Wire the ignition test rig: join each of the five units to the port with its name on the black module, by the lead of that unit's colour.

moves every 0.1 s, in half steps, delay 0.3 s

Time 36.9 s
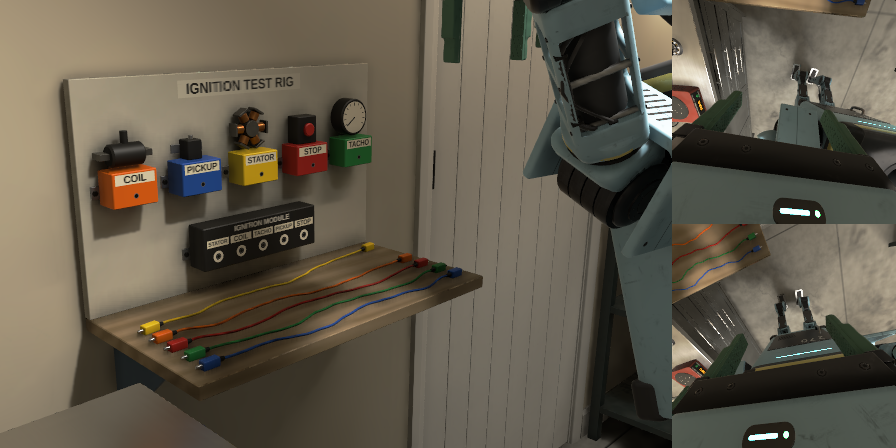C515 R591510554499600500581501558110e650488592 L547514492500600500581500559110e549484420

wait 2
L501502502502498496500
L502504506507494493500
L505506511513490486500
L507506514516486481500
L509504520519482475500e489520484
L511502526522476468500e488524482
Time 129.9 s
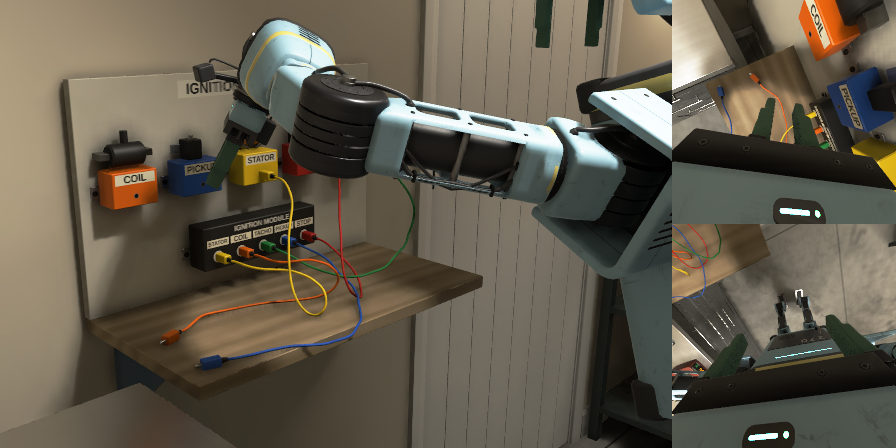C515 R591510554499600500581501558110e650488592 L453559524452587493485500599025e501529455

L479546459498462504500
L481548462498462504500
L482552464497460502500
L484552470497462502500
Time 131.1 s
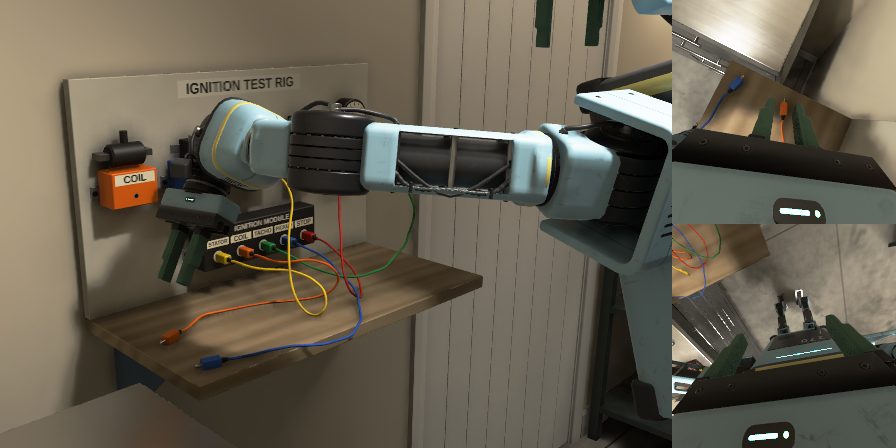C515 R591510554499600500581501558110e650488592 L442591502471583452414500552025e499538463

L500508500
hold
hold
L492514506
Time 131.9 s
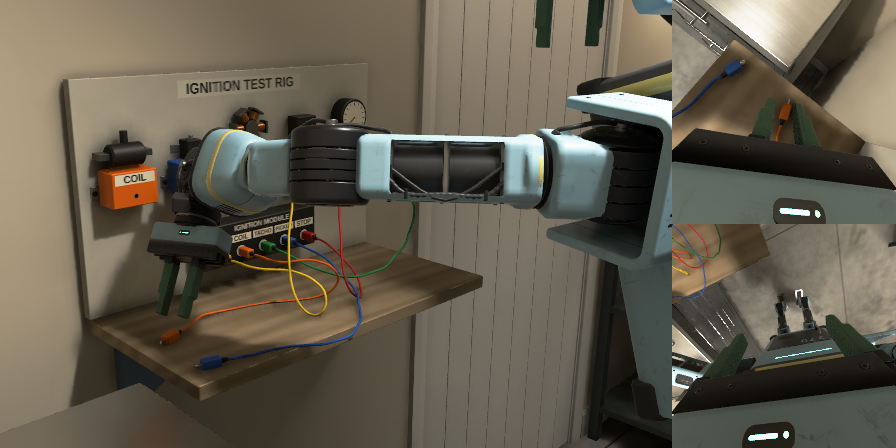C515 R591510554499600500581501558110e650488592 L441603502480582447407500536025e498543470

L501522497
L500512500
hold
L500502500
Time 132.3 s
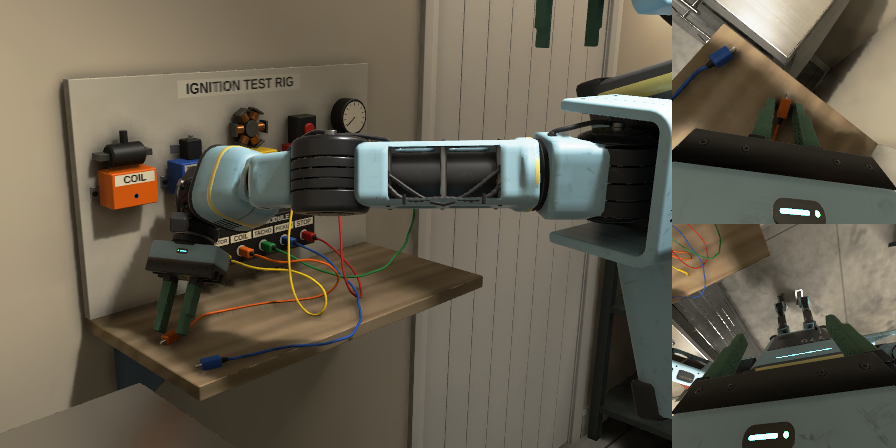C515 R591510554499600500581501558110e650488592 L440610503480582447407501536025e498546474

L500500500501500502475
hold
hold
hold
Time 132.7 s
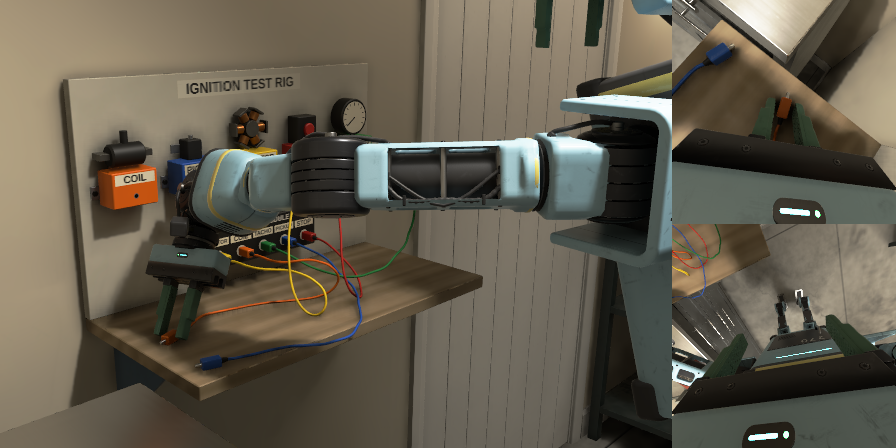C515 R591510554499600500581501558110e650488592 L440611503480582447407500536025e499547474

hold
hold
L502478496500504500500
L504456492500512500500e497470471
L505450494500522500500
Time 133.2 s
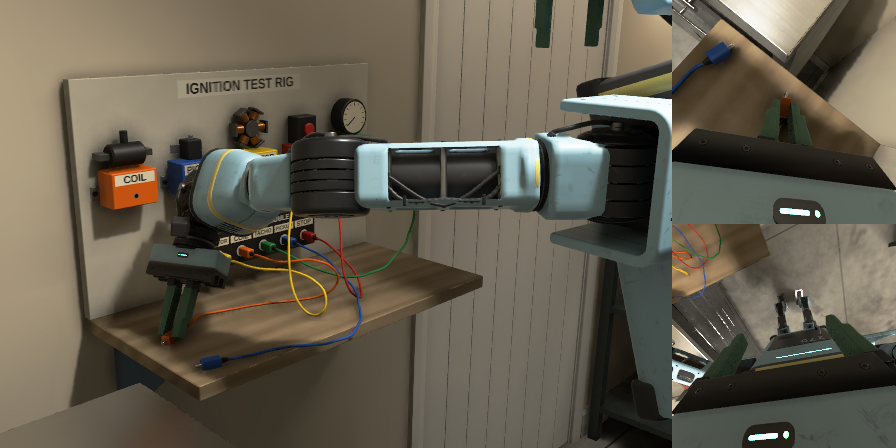C515 R591510554499600500581501558110e650488592 L440611503479582447407500536013e498547473

L502458496499532498500
L499462498499538498500
L500464500500540500500
L500464500500540500500
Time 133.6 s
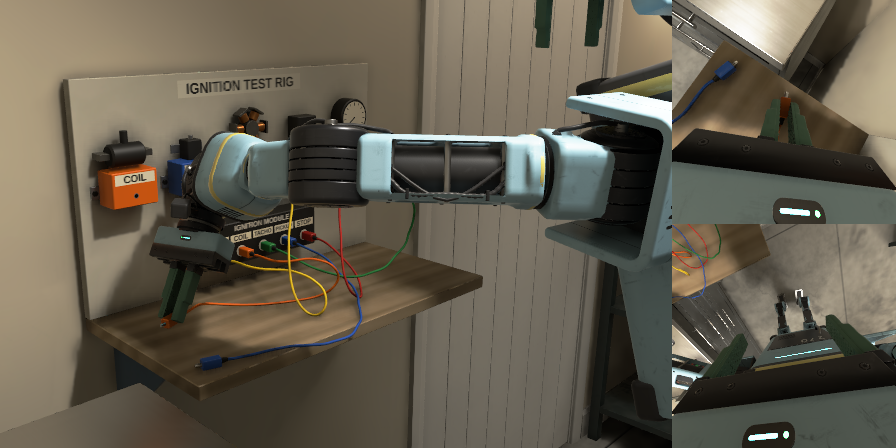C515 R591510554499600500581501558110e649488592 L441603502473582450412500547012e498542468

L502462499500540500500
L500462500500538500500
L501464502500538500500
L501464502500538500500
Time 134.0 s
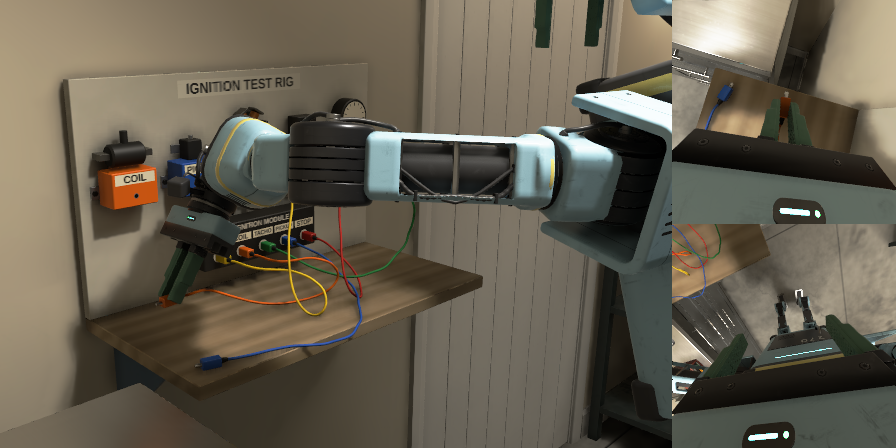C515 R591510554499600500581501558110e649488592 L441595501460582459429500571013e499540457

L501464502502540499500
L502462503502540499500
L502462503500540500500
L502462506500538500500
